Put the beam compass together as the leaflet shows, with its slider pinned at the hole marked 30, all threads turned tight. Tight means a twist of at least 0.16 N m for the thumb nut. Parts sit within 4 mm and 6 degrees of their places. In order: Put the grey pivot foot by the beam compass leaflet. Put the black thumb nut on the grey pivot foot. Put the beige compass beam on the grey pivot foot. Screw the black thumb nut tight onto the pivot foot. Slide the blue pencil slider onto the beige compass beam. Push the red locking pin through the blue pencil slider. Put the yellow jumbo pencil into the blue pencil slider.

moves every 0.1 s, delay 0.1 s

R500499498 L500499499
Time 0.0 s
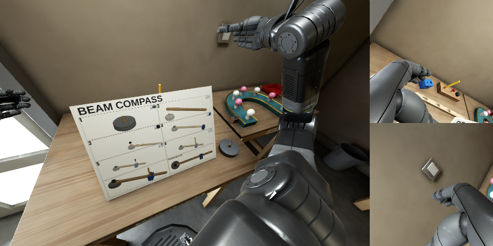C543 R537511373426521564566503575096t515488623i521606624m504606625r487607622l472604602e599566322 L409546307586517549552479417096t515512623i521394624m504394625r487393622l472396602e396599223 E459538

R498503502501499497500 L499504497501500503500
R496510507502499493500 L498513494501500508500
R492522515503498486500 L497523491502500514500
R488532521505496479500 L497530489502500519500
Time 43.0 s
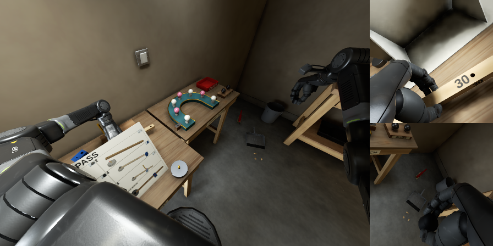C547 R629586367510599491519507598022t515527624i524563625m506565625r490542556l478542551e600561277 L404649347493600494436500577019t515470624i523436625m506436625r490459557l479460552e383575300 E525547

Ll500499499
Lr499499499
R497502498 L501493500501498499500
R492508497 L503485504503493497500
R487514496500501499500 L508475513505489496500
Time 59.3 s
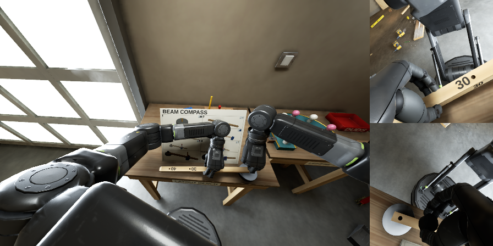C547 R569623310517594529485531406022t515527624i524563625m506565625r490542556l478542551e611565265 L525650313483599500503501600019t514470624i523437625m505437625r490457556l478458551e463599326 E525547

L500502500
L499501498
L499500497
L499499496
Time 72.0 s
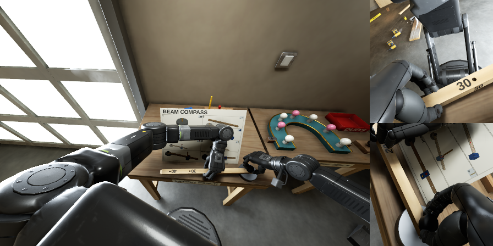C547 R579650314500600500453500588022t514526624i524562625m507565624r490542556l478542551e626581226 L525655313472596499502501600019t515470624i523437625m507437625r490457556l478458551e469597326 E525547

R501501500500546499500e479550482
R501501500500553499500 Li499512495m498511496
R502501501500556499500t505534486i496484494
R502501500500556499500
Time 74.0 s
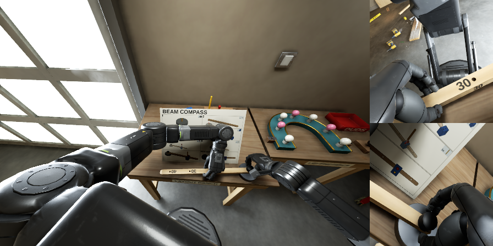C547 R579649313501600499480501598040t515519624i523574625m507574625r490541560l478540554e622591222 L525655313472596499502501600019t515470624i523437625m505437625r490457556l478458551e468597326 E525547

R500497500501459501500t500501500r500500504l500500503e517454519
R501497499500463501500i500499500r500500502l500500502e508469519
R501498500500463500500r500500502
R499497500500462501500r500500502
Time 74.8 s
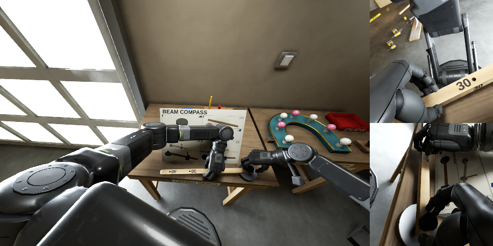C547 R580649313501600501402500520039t515520624i524574625m506574626r490541566l479540559e622580239 L525655312472596499502501600019t515470624i523437625m505437625r490457556l478458551e468597326 E525547

R499499500500445500500
R499499500499446499500
R499499500499446499500e472494545
R500498500499446499500
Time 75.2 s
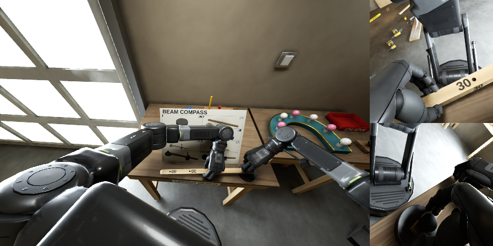C547 R579649313499600501415500447039t515520624i524574625m506574626r490540566l479539560e613580257 L525655312472596499502501600019t515470624i523437625m505437625r490457556l478458551e468597326 E525547

R500498499500446498500e474489537
R500499499500446498500
R500499500500452498500t500503500i500496500m500496500
R500499500499472499500t500504500i500495500m500495500
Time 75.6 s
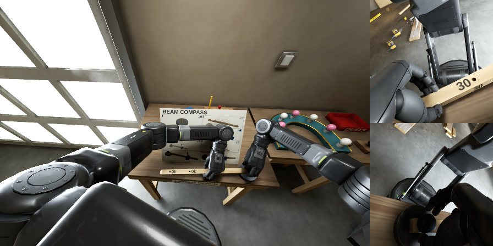C547 R580649313499600501472501404038t515520624i524573625m506574626r490540566l479539560e604576269 L525655312472596499502501600019t515470624i523437625m505437625r490457556l478458551e469597326 E525547

Ri500495500m500494500
R501499499t500504500i500495500m500494500
R501499499501501499500t500503500i500496500
Rt500503500
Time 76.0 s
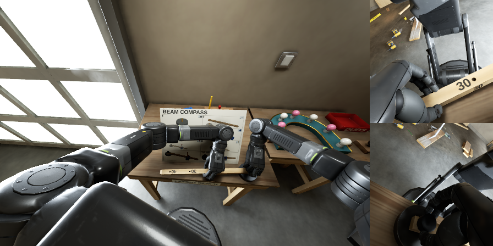C547 R580649313500600500480500402028t515524624i524567626m506567626r490540566l479539560e603576270 L525655312472596499502501600019t515470624i523437625m505437625r490457556l478458551e468597326 E525547

R500499499500508499500t500507499i500496499m500496498r500500499
R499500500500526500500t502519495i499491497m500490496r500500497l501501498e507502493
R500500499500544500500t503527491i498487496m499486494
R500499499501552500500t503520494i498490497m499489496r500500497l501500497
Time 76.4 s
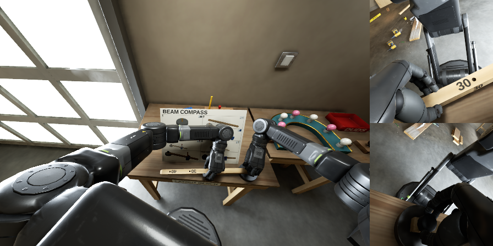C547 R580649313500600500450501414024t515527624i524566625m506566625r490540564l479539558e607577266 L525655312472596499502501600019t515470624i523437625m505437625r490457556l478458551e469597326 E525547

R500499499501553500500r500500497l500500497e526505468
R499499499501554501500t503518495r500500497
R499499499501554501500t503516495i499491497m500490496r500500497l500500498
R499499499501554500500t502515496i499492498m500491497r500500497l501501498e526500455
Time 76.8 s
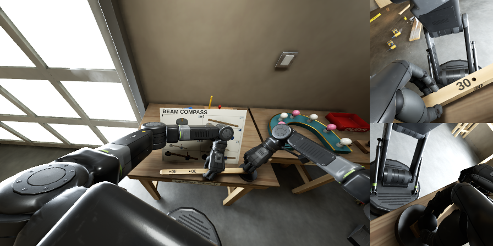C547 R580649313501600500404501471024t515527624i523566625m505566625r490540561l479539555e617579252 L525654312472596499502501600019t515470624i523437625m505437625r490457556l478458551e468597326 E525547

R500499499501553500500t502514496l501501498
R500499499501554500500m500492497r500501497l500501498
R500499499501552501500t502513497i499492498l500500498
R500499499501546500500l500501498e513490471
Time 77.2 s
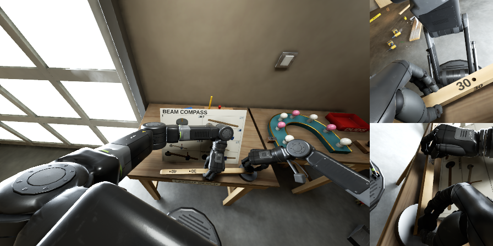C547 R580649313501600500410501544024t515527624i524566625m506566625r491540558l479541552e625578235 L525655312472596499502501600019t515470624i523437625m505437625r490457556l478458551e469597326 E525547

R500499499501540500500
R499499499501537500500t502512497r499501499l500501499e505499481
R499499499501537500500e500515479
R499499499501537500500r499502499e494529478
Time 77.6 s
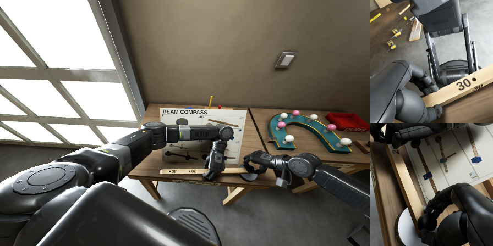C547 R580649313500600500445500584024t515527624i524566625m506566625r490541556l478542551e627577227 L525655312472596499502501600019t515470624i523437625m505437625r490457556l478458551e469597326 E525547

R499499499501540499500e487542479
R499499499501547499500e479549484
R500499500501552499500
R500499500501554500500
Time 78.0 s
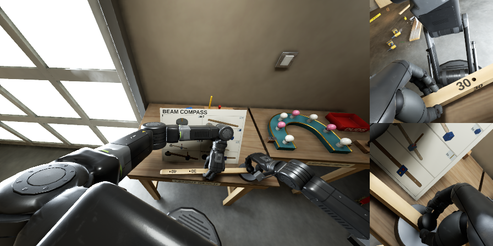C547 R580649313500600500505500600024t516527624i524566625m506566625r490543556l478542551e620595221 L525655312472596499502501600019t515470624i523437625m505437625r490457556l478458551e468597326 E525547

R499498500501555499500
R499498500501554499500
R499498500500544499500
R499498499500524499500
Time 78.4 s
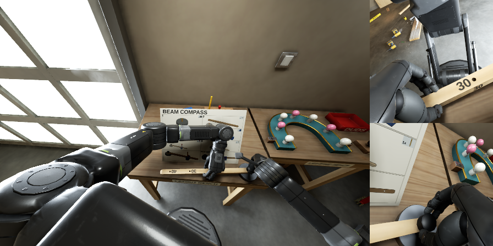C547 R580649313500600501569500572024t516526624i524566625m506565625r490543556l478542551e608609229 L525655312472596499502501600019t515470624i523437625m505437625r490457556l478458551e469597326 E525547

Rt500511497i499494498m500494498
Rt500508498i499495499m500496498
R500498499500500500500t500509498m500495498
Rt500512497i499494498m500494498
Rt500511497i499494498m500495498
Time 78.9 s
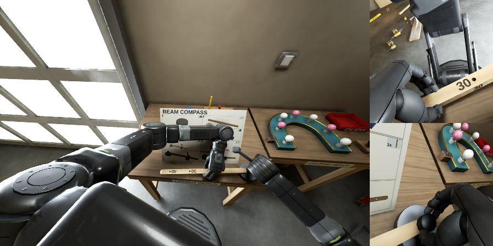C547 R580649313500600501575500566025t516526624i524566625m506566625r490543556l478542551e606610231 L525655312472596499502501600019t515470624i523437625m505437625r490457556l478458551e469597326 E525547

R499499499500499500500t500504499i500498499m500498499
Rt500499500i500501500m500501500
R499499499500498500500t500499500i500502500m500501500
R499499499500496500500t500498500i500502500m500502500e505495500
R499499500500480500500t500498500i500502500m500502500e517486490
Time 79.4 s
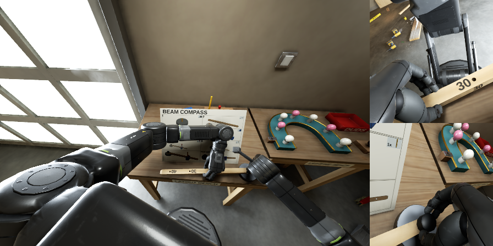C547 R580649313500600501573500568028t516524624i524568625m506567625r490543556l478542551e607609230 L525655312472596499502501600019t515470624i523437625m505437625r490457556l478458551e469597326 E525547

R499499500500461500500t500495500i500506500m500506500r500500501l500500501
R500499499499449500500r500500503l500500503
R499499498500445500500t499498500r500499503l500499503
R499499499500446500500m500502500r500498507l501498505
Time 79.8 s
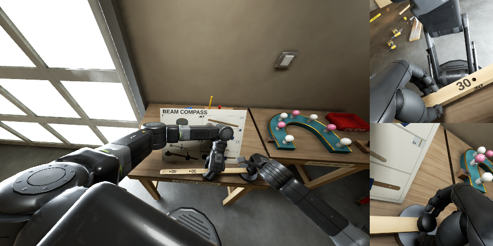C547 R580649313501600499529500596038t516520624i524573625m506573625r490542558l478542553e618598222 L525655312472596499502501600019t515470624i523437625m505437625r490457556l478458551e469597326 E525547

R498499499500447501500l500499503e525457499
R499498500500453501500r500500504e522452513
R500497500501459501500r500500502l500500502e517453518
R500498500500462501500r500500502e510461522
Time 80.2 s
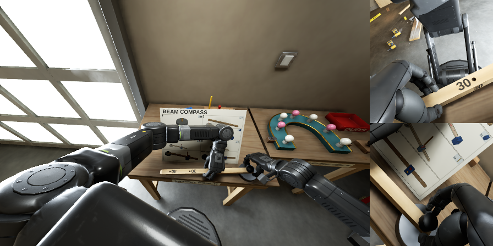C547 R579649313501600500460501592039t515520624i524574625m506574625r490541564l478540556e626581225 L525655313472596499502501600019t515470624i523437625m505437625r490457556l478458551e468597326 E525547

R501498500500463501500
R500498500500463501500l501500501
R498499500500462501500r500500501
R498499500500456500500 Lt502476491
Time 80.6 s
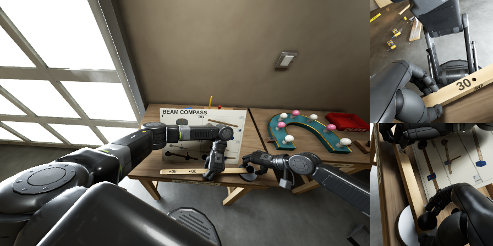C547 R580649313500600500420500560039t515520624i524574625m506574625r490540565l478540558e626577233 L525655312472596499502501600019t515470624i523437625m505437625r490457556l478458551e468598326 E525547

R498498500500450500500l500499501e485506537
R498498500500446500500
R499498500500446500500
R499499500499445500500e474499546
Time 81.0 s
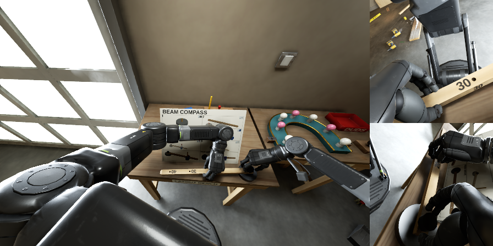C547 R580649313500600501400500495039t515520624i524574625m506574625r490540566l478539559e619579248 L525655312472596499502501600019t515470624i523437625m505437625r490457556l478458551e468598326 E525547

R499498500499446499500
R499498500499447498500
R499499499500446498500e472494536
R500499499500446498500
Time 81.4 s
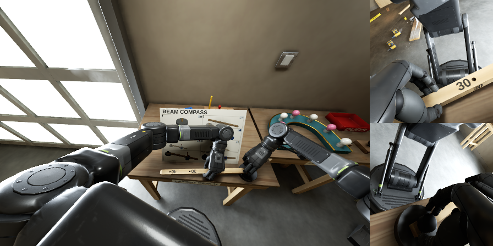C547 R580649313499600501431500428039t515520624i524574625m506574625r490540566l478539559e608577264 L525654312472596499502501600019t515470624i523437625m505437625r490457556l478458551e468597326 E525547

R500499500500450499500t500502500i500498500m500497500
R500499500499467499500t500504500i500495500m500495500
Rm500495500
Rt500503500i500495500m500495500
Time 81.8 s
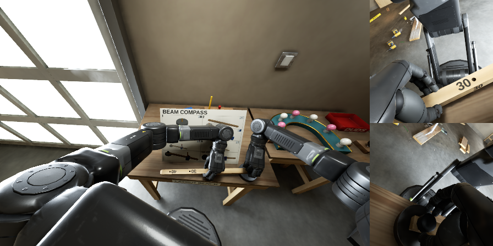C547 R580649313499600500481500402033t515523624i524571625m506571625r490540566l478539559e603576270 L525655312472596499502501600019t515470624i523437625m505437625r490457556l478458551e469598325 E525547

R501499499501501499500t500503500i500495500m500496500
R500499499501502499500
R500499499500505499500t500504500m500497499
R499499499500522500500t502517496i499493498m500491497r500500498l501501498e506501495
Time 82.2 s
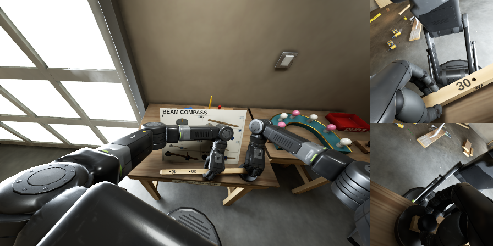C547 R580649313500600501479501402027t515524624i524566625m506567626r490540566l478539559e603576270 L525655312472596499502501600019t515470624i523437625m505437625r490457556l478458551e468598326 E525547

R500499499500541500500t503528491i498487496m500486494r500500497
R500499499501552500500i498488496l501501497
R500499499501554500500t503524492i498487496m499486495r500500497e526505468
R499498499501554501500t503521494i498489497m499487496r500500497l500500498
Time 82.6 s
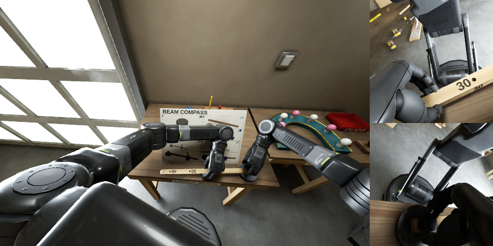C547 R580649313501600500430501428023t514527624i524565625m507566625r490540564l479540557e611578260 L525655312472596499502501600019t515470624i523437625m505437625r490457556l478458551e468597325 E525547

R499498499501553501500t503518495i498490497m499489496l500500498
R499499499501553501500t503516496i499492498m500490497r500500497l500500498e526502457
R499499499501554500500t503513497i499493498m500492497l500501498
R500499499501554500500t502510498i499494499m500493498r500501497l500501498
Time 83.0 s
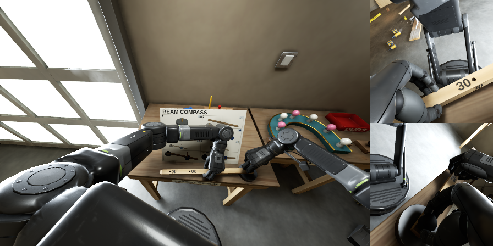C547 R580649313501600500400501495024t515527624i524565625m506566626r490540560l479540554e621578244 L525654312472596499502501600019t515470624i523437625m505437625r490457556l478458551e468597326 E525547

R500499499501553501500t502509498i499495499m500494498r500501497l500501498e518492460
R500499499501548501500t502508498l500501498
R500499499501541500500t501507499i499495499r500501498l500501498
R499499499501538500500e505500480
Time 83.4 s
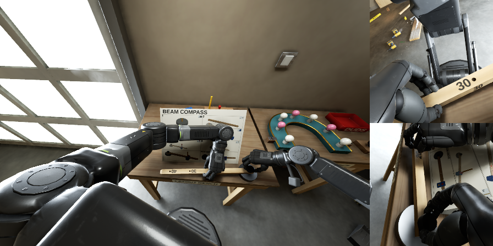C547 R580649313500600500420500560025t515526624i524566626m506566626r490541557l478542552e627575232 L525655312472596499502501600019t515470624i523437625m505437625r490457556l478458551e468597326 E525547

R499499499501537500500r500501499e501513479
R499499499501537500500r499501499e495527478
R499499499501539499500t501507499m500494498e489538479
R499499499501545499500t501506499i499496499m500495498r500501500e480549482
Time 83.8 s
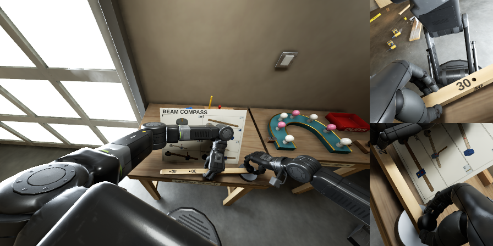C547 R580649313500600500461500592025t515526624i524566626m506566626r490542556l478542551e625584223 L525655312472596499502501600019t515470624i523437625m505437625r490457556l478458551e468597326 E525547

R499499499501551499500t501505499r500500501l501499501
R500499499501554499500t501504499i499497499r500500502
R500499500501555499500t500504499m500495498l501499502
R499498500501554499500t500505499i499496499r500500502
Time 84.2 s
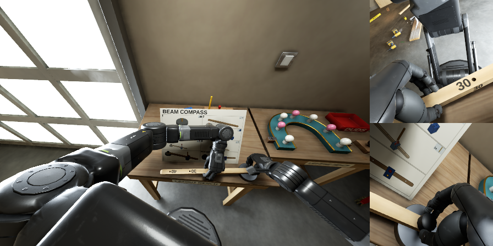C547 R580649313499600500529500596026t516526625i524567626m506566626r490542557l478541552e615601224 L525655312472596499502501600019t515470624i523437625m505437625r490457556l478458551e469597326 E525547

R499498499500548499500t499508498i500495499m500495498r500500501
R499498499500529499500t500511497i499494498m500494497r500500499
Rl500501499
R499498499500502499500t501511497m500493497r500501498
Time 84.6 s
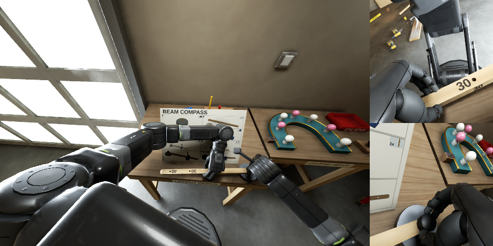C547 R580649313500600501574500567025t515525624i524566625m506566625r490542558l479541553e606610230 L525655312472596499502501600019t515470624i523437625m505437625r490457556l478458551e469597326 E525547

Rt501514497i499493499m499492498l500501499
Rt501517496i499491498m499490497l500500499
Rt501516496i499492498m499491497r500500499
R500498499500499500500t500507499i499496499m500496499
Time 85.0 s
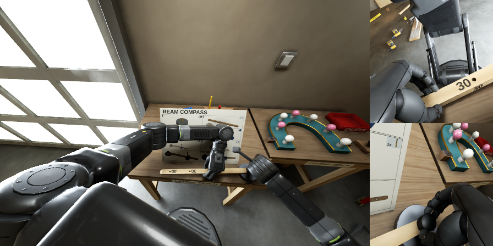C547 R580649313500600500575500566024t515526624i524566626m506566626r490543557l478542551e606610231 L525655312472596499502501600019t515470624i523437625m505437625r490457556l478458551e469597326 E525547

R500499499t500499500i500501500m501501500r500500501l500500501
R500499499500499500500t500499500i500502500m501502500r500500501
R499499499500498500500t500498500i500502500
R499499500500484500500t500498499i500502499m500502499e514489492
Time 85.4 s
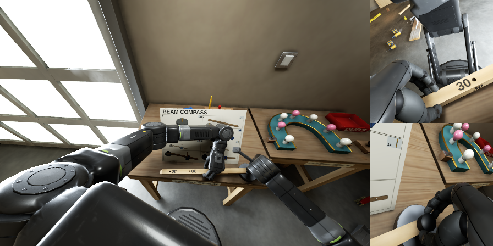C547 R580649313500600500574500567028t516524624i524568626m507567626r490543557l478542552e606610230 L525655312472596499502501600019t515470624i523437625m505437625r490457556l478458551e469597326 E525547

R499500500500464500500t500496500i500504500m500504500
R500499499500450500500i500505500m500506500r500498503l500500501
R499499498500446500500m500505500r500499504l501497503
R499498499500447500500t499499500r500500504l501499503
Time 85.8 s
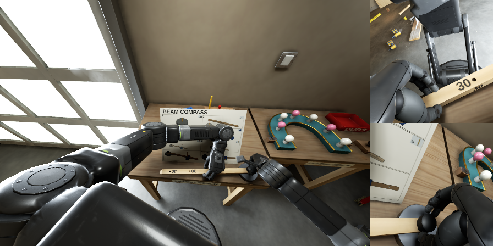C547 R580649313501600500532500595036t516521624i524572625m507572626r490542559l478542553e617599222 L525654312472596499502501600019t515470624i523437625m505437625r490457556l478458551e468597326 E525547

R498499499500447501500i500501500r500500504l501497504e525458498
R498499500500451501500r500500503e523452510
R500498500500457501500l501499503e518452518
R500498500500461501500r500500502e512458522
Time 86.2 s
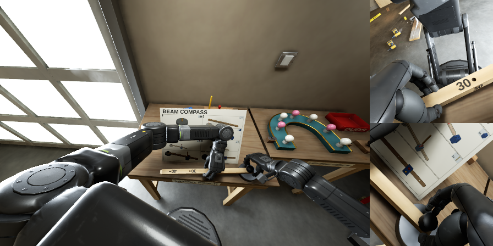C547 R579650313501600500462501593038t515520624i524573625m507574625r490542563l479538557e626582225 L525655313472596499502501600019t515470624i523437625m505437625r490457556l478458551e468597326 E525547

R501498500500464501500
R500498500500464500500r500499501l500500501
R498498499500463501500r500499501l500500501
R498498500500459501500
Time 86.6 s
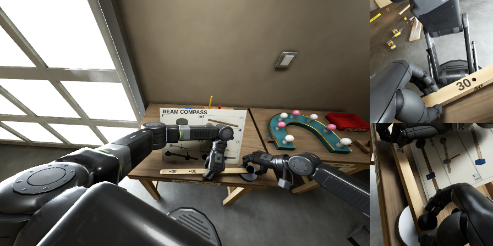C547 R580649313501600500422501563038t515520624i524573625m507574625r490541565l479539559e626577232 L525655312472596499502501600019t515470624i523437625m505437625r490457556l478458551e468597326 E525547

R498499500500452500500e486507534
R498498500500448500500
R499498500500446500500
R499499500499446500500e475499546
